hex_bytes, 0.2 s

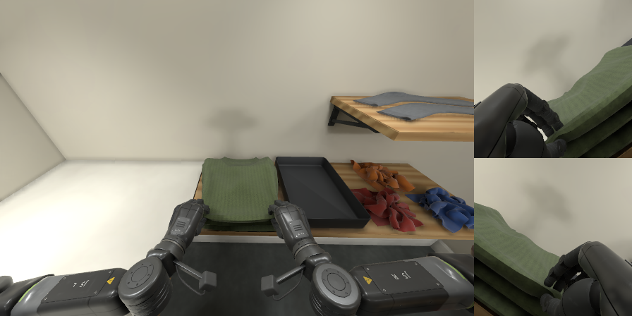R 111 422 291, -12 75 65, -13 -66 74, 9, tips 16 38 123, 21 61 125, 4 62 125, -12 59 121, -28 62 110. L -101 423 299, 13 75 65, -15 67 -73, 9, tips 16 -34 123, 22 -57 126, 4 -59 126, -13 -59 122, -30 -63 111. Base. Head 0 26. Camera 488, 0 57 82, 100 0 0

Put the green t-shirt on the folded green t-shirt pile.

800800800800800800AB37F97C88018018227FF7FF8218007FB8328047FE811802800800800800800800AE27FB82C8087F27C67F08027EA7F280E7F57F980E7F97F4800800800800800
